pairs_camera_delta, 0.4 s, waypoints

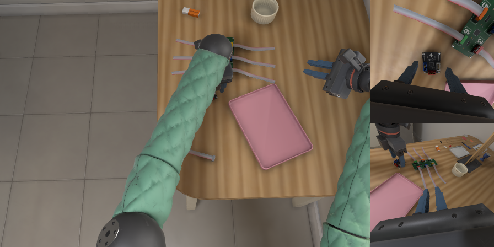R 343 -152 879, -55 -30 78, 40 -91 -7, 16. L 75 -103 1005, 0 38 93, 98 -18 8, 68. Camera 928, 0 -37 -93

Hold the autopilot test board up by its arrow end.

R: position x=+0 y=+0 z=+1 rotation rx=-0.3 ry=+0.5 rz=+0.3 | L: position x=-3 y=+4 z=+17 rotation rx=+0.0 ry=-0.1 rz=-0.5
